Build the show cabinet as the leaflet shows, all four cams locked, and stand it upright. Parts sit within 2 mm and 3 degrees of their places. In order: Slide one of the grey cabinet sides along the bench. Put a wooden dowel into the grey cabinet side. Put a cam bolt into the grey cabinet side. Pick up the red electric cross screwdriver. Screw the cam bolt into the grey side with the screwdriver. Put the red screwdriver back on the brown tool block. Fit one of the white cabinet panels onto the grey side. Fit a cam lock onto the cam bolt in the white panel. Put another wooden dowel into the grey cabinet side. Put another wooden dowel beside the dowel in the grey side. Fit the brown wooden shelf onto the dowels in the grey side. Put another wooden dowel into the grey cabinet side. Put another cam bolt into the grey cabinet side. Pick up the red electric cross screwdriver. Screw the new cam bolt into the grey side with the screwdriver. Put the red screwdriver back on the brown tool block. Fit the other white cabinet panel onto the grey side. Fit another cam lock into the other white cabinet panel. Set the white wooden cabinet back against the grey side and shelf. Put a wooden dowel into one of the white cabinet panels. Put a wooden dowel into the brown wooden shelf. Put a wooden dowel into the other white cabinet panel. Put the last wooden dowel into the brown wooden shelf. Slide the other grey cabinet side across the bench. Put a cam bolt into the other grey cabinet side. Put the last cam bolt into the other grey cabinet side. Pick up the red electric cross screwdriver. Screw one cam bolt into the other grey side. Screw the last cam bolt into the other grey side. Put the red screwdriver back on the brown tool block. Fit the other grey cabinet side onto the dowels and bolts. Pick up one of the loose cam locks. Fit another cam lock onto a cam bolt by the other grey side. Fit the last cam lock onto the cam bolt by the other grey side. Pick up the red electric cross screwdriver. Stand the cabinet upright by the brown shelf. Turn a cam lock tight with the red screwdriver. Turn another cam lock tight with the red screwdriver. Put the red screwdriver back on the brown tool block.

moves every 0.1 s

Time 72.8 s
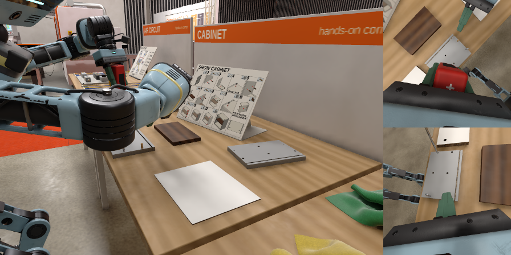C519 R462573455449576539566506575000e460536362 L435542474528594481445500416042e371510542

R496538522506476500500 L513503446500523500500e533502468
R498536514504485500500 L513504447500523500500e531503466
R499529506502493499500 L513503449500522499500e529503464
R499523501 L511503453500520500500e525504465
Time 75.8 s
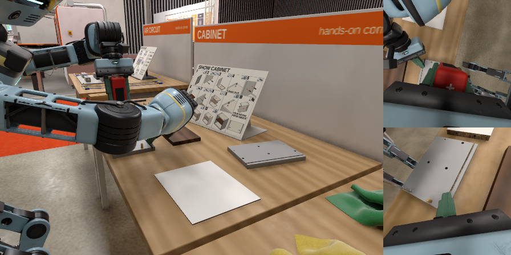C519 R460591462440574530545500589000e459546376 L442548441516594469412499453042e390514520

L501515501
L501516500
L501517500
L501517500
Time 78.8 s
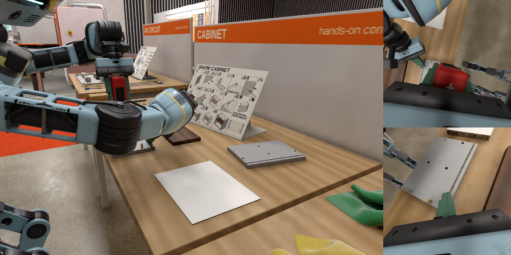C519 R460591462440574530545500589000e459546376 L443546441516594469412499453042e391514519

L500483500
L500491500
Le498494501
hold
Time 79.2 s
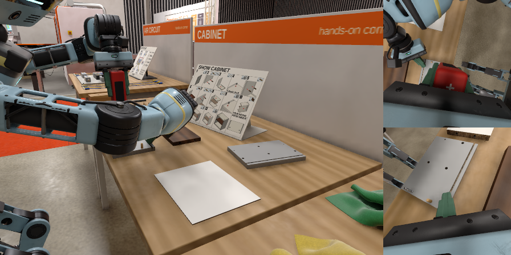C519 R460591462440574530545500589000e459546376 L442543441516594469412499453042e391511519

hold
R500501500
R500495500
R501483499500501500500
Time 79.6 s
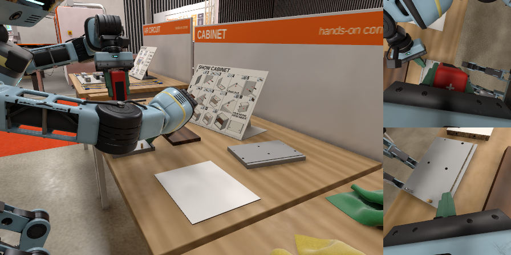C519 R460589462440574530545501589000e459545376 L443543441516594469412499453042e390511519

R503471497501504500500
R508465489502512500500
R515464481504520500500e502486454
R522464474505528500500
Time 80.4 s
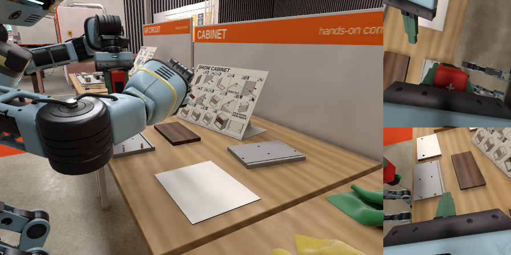C519 R475561444474568568591492542000e455535338 L443543441516594469412499453042e390511519

R529463466507535501500e478481452
R529464464506535500500e476482457
R529464464506534500500
R529463463506534501500
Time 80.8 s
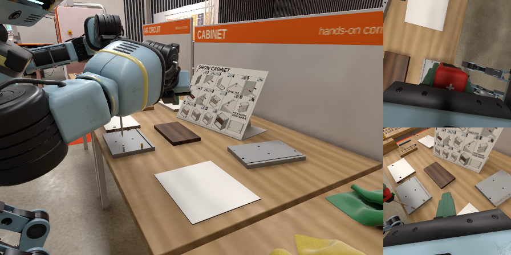C519 R488544429513561578599491491000e446528319 L443543441516594469412499453042e390510519

R529464462506535501500
R529463461507535500500
R528463460507535500500
R527465460506534501500
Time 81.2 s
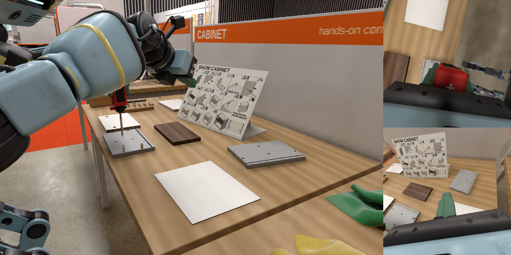C519 R501528412551553567582495442000e438524310 L443543441516594469412499453042e390511519

R525467463506531501500
R519475471504524500500
R512485482502516500500
R506494492501508500500
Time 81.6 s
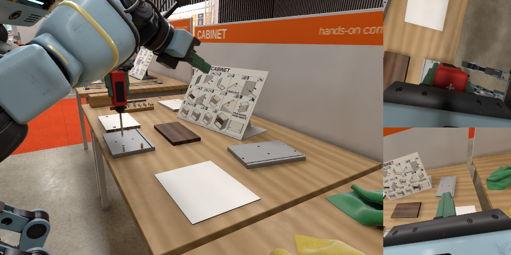C519 R509517399572550548555500416000e438522310 L443543441516594469412499453042e390511519

R502498497
R500500499 L500499500
hold
hold
B500502500
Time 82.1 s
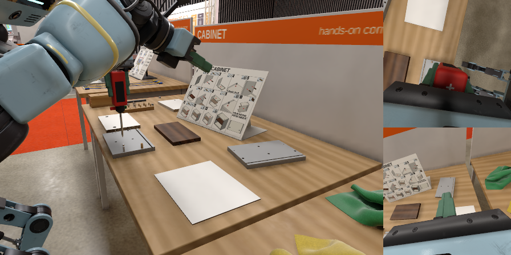C519 R510517399573550547554500416000e438521310 L443543441516594469412499453042e390511519

B499505500
B499509500
B498514500
B498517500
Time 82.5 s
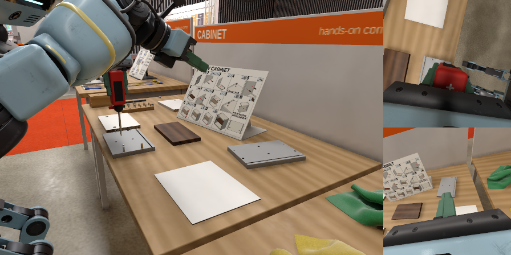C519 R507517403573550547554500416000e436522313 L440543444516594469412499453042e388511522

B497520500
B496524501
B496527501
B496529500
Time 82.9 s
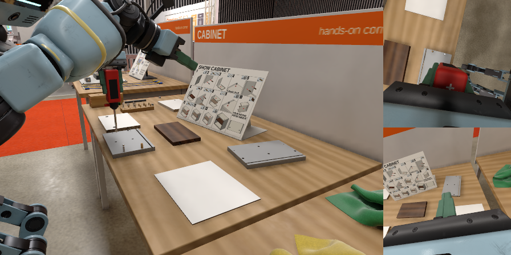C519 R501517412573550547554500416000e430522321 L434543453516594469412499453042e382511530

B496532500
R500500500 B495534500
B495535501
B495537501
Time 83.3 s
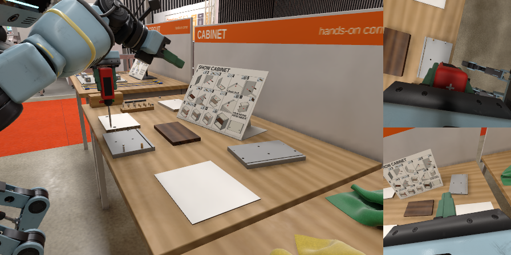C519 R492517424573550547555500416000e422522333 L425543466516594469412499452042e373511542

B495538500
B495539500
B494539500
B494539501
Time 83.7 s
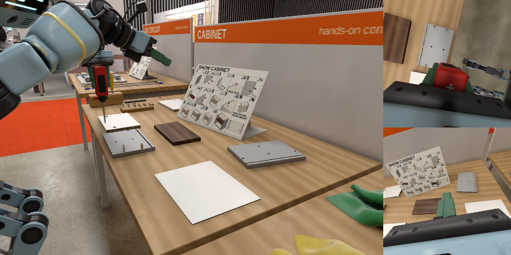C519 R483517436573550547555500416000e412522347 L416543478516594469412499452042e363511556

B495538501
B495537501
B495536500
B495534500
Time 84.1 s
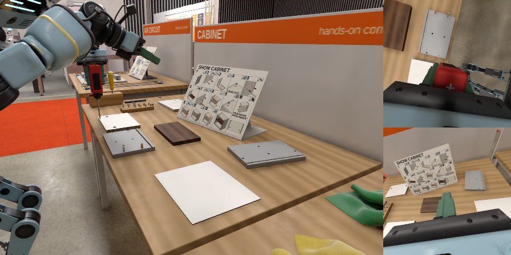C519 R472517451573550547555500416000e402522360 L405543493516594469412499452042e354511569

B495532500
B496530500
B497527500
B497524501
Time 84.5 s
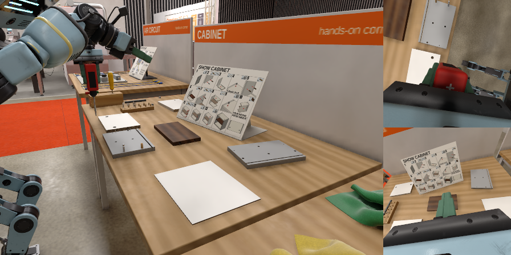C519 R466517460573550547555500416000e395522371 L399543502516594469412499452042e346511579

B497521501
B497517500
B498514500
B499510500
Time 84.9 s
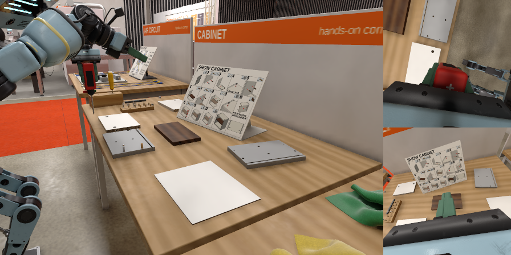C519 R461517467573550547555500416000e390521377 L394543508516594469412499452042e341511586

B499506500
hold
hold
hold
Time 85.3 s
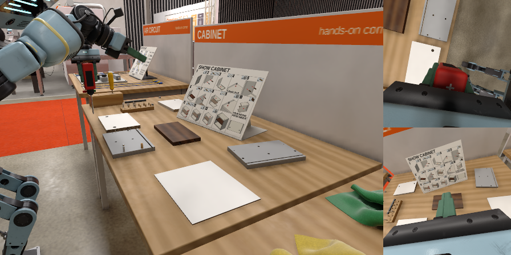C519 R460517468573550547555500416000e389521379 L393543509516594469412499452042e340511587

hold
hold
hold
hold
L498496506500497500500
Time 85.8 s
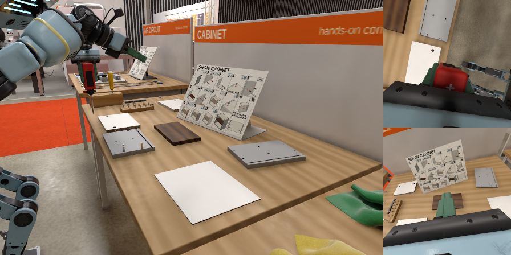C519 R460517468573550548555500416000e389522379 L393543509516594469412499452042e340511587

L496492515500494500500
L493487529500488500500
L490484540500483500500
L488485547500480500500
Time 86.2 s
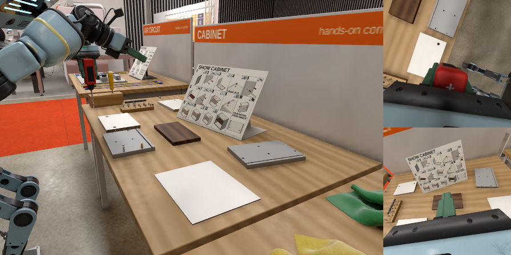C519 R460517468573550548555500416000e389522379 L390539521521594472422499438042e334508596

L487488551500478500500e469491534
L487492553500477500500e466494534
L486494554500477500500e465495531
L486496554500477500500e464498529
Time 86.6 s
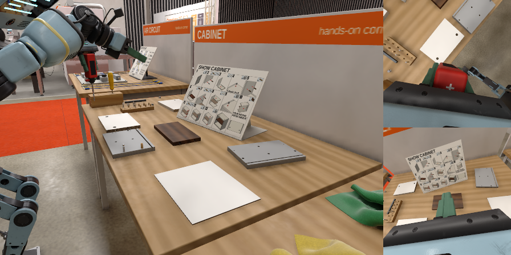C519 R460517468573550548555500416000e389522379 L384535543529594480446499416042e320506610

L486496554500477500500e465499525
L486497554500477501500e465499522
L486495555500477501500
L486495555500477500500
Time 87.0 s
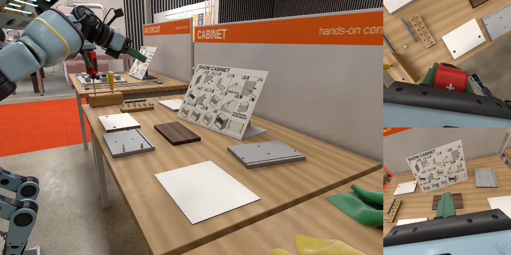C519 R460517468573550548555500416000e389522379 L378534567534594491478499402042e304506620

L485496554500476500500
L485496554501476500500
L485497554501477500500e470501510
L485499554500477500500e470502509
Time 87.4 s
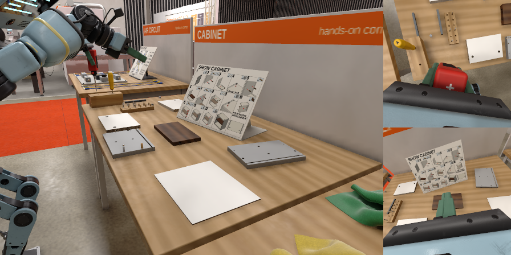C519 R460517468573550548555500416000e389522379 L371533590535594504513499401042e290508625

L485502553500477500500e472505508
L486506551500478500500e477506506
L487510546500480500500e479507505
L490509533500486500500
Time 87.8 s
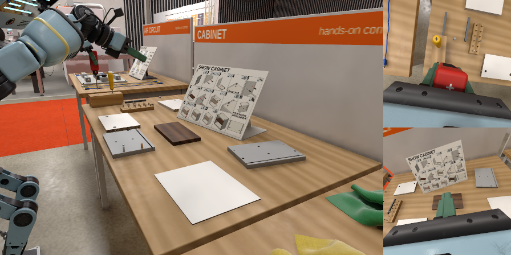C519 R460517468573550548555500416000e389521379 L365535612531594514545499411042e279510628

L494505520500491500500
L498501509
hold
L500500500501500500500
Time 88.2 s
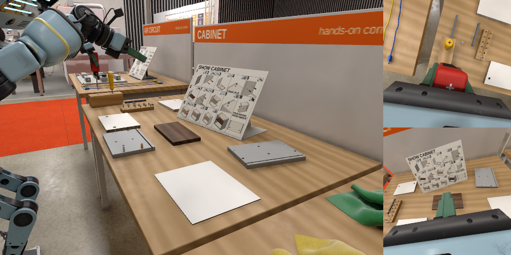C519 R460517468573550548555500416000e389521379 L363537618530594517552499414042e277512629

hold
hold
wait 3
L499498499
L499498498
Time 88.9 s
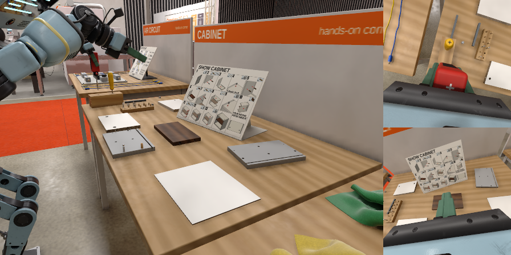C519 R460517468573550548555500416000e389521379 L363537617530594518552500414042e277512629

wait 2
L500499500
L500500500
L500505500
L499512500
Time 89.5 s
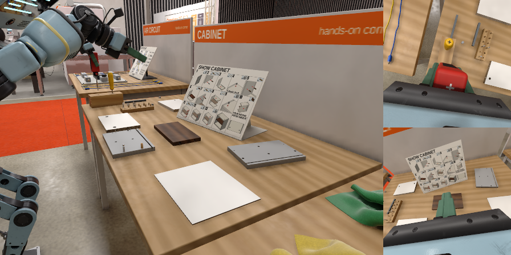C519 R460517468573550548555500416000e389521379 L363538617530594518552500414042e276512629

L499516500
L499518499
L500521499
L500525500
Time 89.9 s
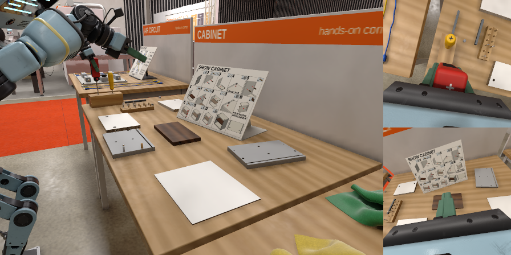C519 R460517468573550548555500416000e389521379 L363546617530594518552500414042e275515629

L500527500
L500527500e496508502
L500521499e497504501
L500513500
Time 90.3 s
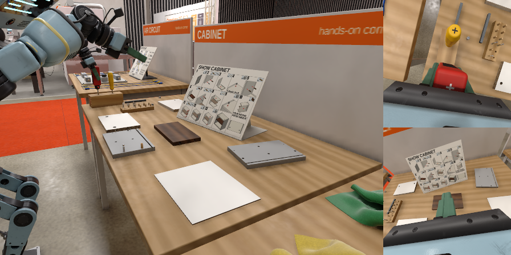C519 R460517468573550548555500416000e389521379 L363557617530594518552500414042e273519630

hold
hold
L500499499
hold
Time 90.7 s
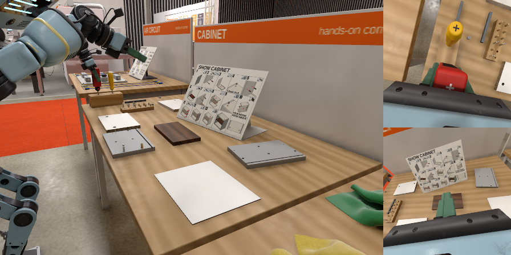C519 R460517468573550548555500416000e389522379 L363559617530594518552500414042e273519630

L500500499500500500524
hold
hold
hold
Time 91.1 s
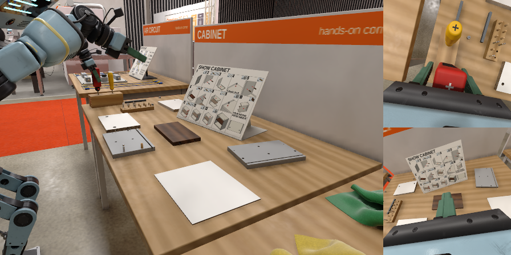C519 R460517468573550548555500416000e389521379 L363559617530594518552500414066e273519630

L499499500
L497492499
L494482497
L490469494
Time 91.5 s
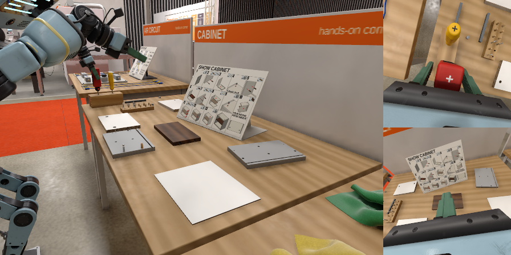C519 R460517468573550548555500416000e389522379 L361554616530594518552500414066e273518630

L487462493
L488466494
L492476495
L496487497
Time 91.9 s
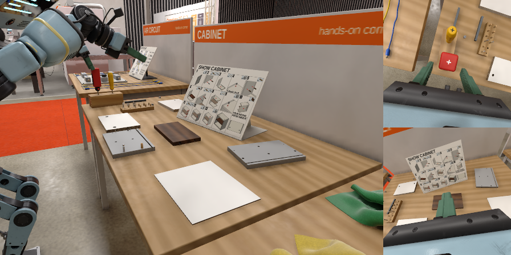C519 R460517468573550548555500416000e389522379 L357541614530594518552500414066e271514629

hold
hold
hold
hold
R496506505497496501540
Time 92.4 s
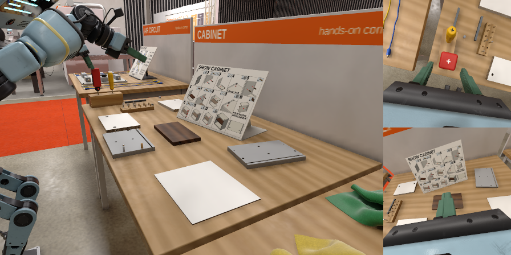C519 R460517468572550548555500417000e389522379 L357540613530594518552500414066e272514629

R492515512493491502540
R485528522487484504540
R478538529481478505540
R475544533479474506540
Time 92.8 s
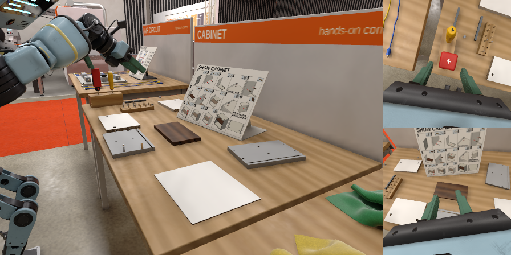C519 R452530478556565552575487436048e392522382 L357540613530594518552500414066e272514629

R474545534478473506540
R473546533478473506540e521501529
R473545532477473506537e522500534 Le498498500
R474544531477473506500e523502540
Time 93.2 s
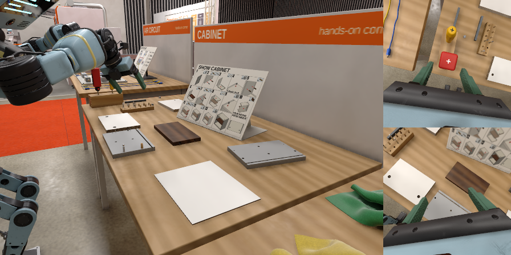C519 R441550492530585544595479477105e401523395 L357540613530594518552500414066e272514629

R474545531478473507500e522505544
R474545530478473507500e520506548
R474543530478473506500e518505555
R475542529478474505500e514505556
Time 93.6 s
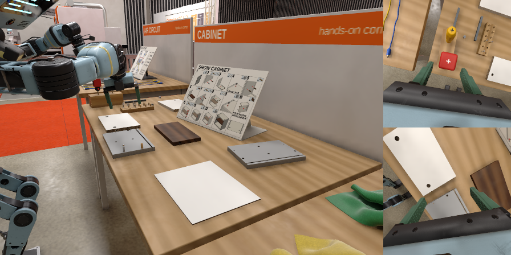C519 R429569505508598520597488523106e410525416 L357540613530594518552500414066e271513629

R478539526479476505500
R484529519485482504500
R490518512491488503500
R495508505495494501500
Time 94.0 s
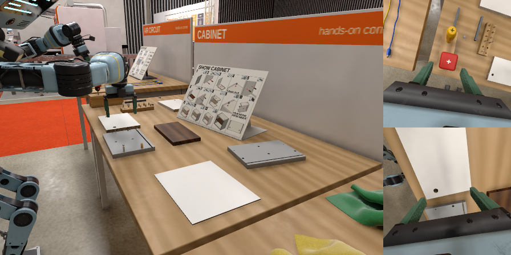C519 R423580512500600501588500547106e412528434 L357540613530594518552500414066e271513629

hold
hold
hold
hold
R500511500
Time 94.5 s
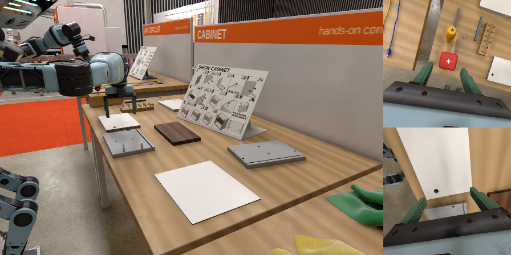C519 R423580512500600500588500547106e412528436 L357540613530594518552500414066e271513629

R500523501
R500529501501501501500
R501527500
R501522499
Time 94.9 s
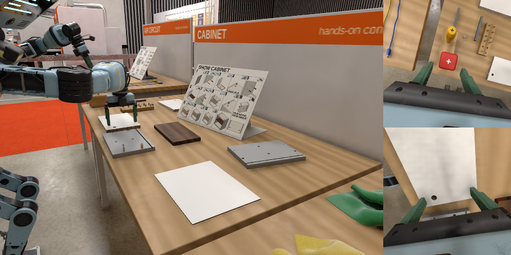C519 R423590513499600501589500546106e412534436 L357540613530594518552500414066e271513629

R500515500e500503501
R499511500e500502500
Re500503500
hold
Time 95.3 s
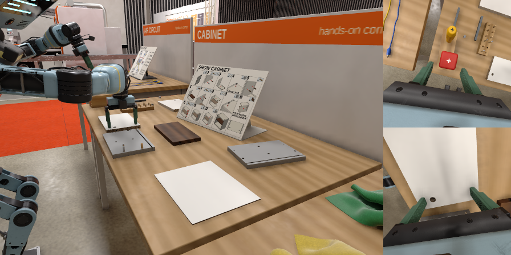C519 R423592512500600501589500546106e412534436 L357540613530594518552500414066e271513629

hold
R500511501500496500500
R502511502500492500500
R505511503500485500500
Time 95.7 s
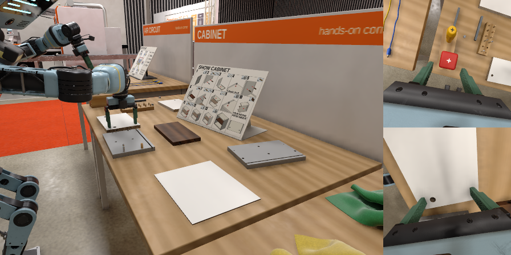C519 R423592513500600500587500549106e412534437 L356540613530594518552500414066e271513629

R507511503500479501500
R507511505500475501500
R506511506500473501500
R505511508500472501500
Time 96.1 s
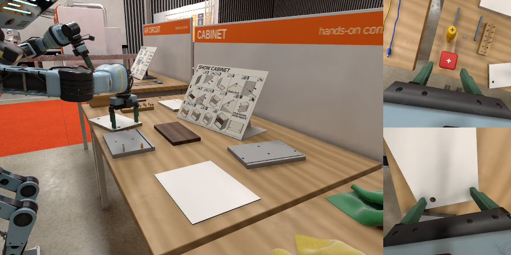C519 R426592515500600500564500577106e412534439 L357540613530594518552500414066e271513629

R504511508500473501500
R502511510500473501500e499501510
R500511511500473501500
R499511512500473500500
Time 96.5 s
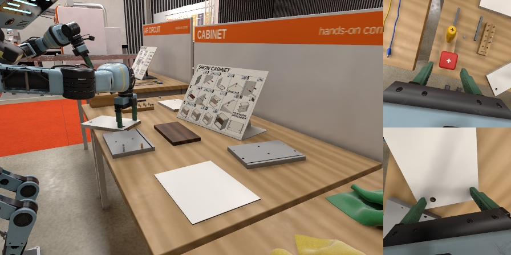C519 R427592519500600500531500595106e411533444 L357540613530594518552500414066e271513629

R497511512500473501500
R495511513500473501500
R493511513500473501500
R491511513500472501500
